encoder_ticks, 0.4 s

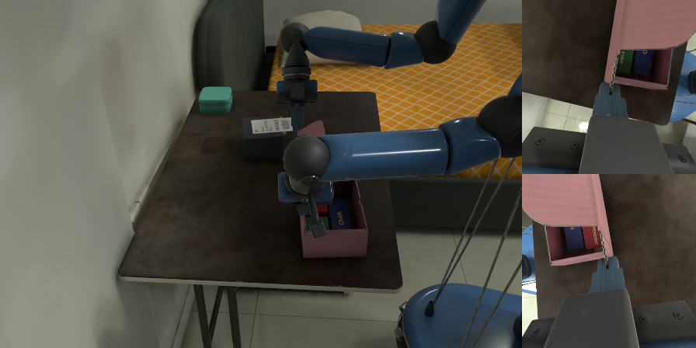R joints 16 16 82 33 -100 -90, 540 -219 170, 9 54 -84, 98 -17 -1, 2. L joints -4 29 62 33 -94 -93, 584 58 168, -10 -53 -84, -99 16 1, 2. Torso joints 773. Camera 763 884 828, -10 -82 -57, -99 15 -4
2226,2232,2981,2426,908,1023,2,2000,2379,2752,2419,978,985,2,773

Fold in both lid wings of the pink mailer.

2223,2135,3111,2414,992,1197,0,2001,2312,2857,2419,1011,1099,0,773
